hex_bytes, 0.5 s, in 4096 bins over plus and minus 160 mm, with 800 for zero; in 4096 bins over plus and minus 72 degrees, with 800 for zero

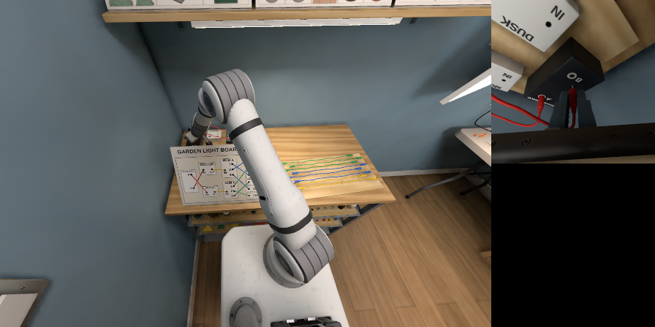R -284 649 637, -42 84 34, -63 0 -78, 11. Base. Camera 772, 0 80 59, 100 0 0

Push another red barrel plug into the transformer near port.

800800800800800800FEF800800800
